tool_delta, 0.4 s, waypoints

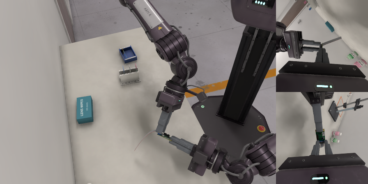R 27 704 418, -36 71 -61, -38 -71 -60, 16. L 65 720 382, -85 0 52, -37 71 -60, 0. Camera 850, -5 77 63, 100 7 0

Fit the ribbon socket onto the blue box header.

R500500497500500500484 L500500500500500500499
